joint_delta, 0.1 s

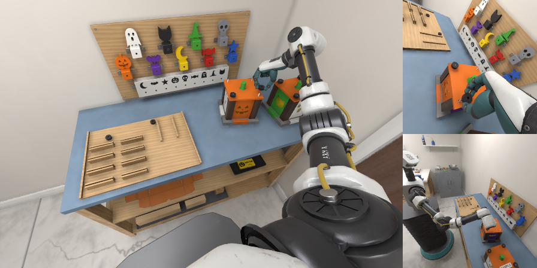R joints 45 56 65 70 -91 -44, 496 -584 216, 1 0 -100, 88 47 1, 20, tips 15 27 124, 24 62 126, 6 61 125, -10 43 56, -22 41 51. Torso joints 346. Base. Head -29 49. Camera 78 -44 641, 55 -31 -78, -48 -88 1

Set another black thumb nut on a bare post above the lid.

R494499499501506497485t502514497i499491497m500494498r500500500l500500501 B500500500 E500499
